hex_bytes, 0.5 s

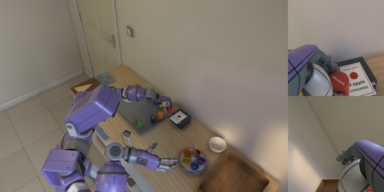R 71 808 488, 66 49 57, 67 -4 -74, 96, tips 15 -12 123, 21 106 124, 4 106 125, -13 107 122. L 159 1165 1066, 30 92 -27, -69 1 -72, 36, tips 15 -19 124, 23 -71 125, 7 -71 125, -10 -42 56. Base. Camera 1324, -1 69 72, 100 2 0

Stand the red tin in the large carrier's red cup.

800800800800800800000800800800800800800800800800800800800D5A945A0C6877DDB6AC67800800800800800800800800800800800800800800800
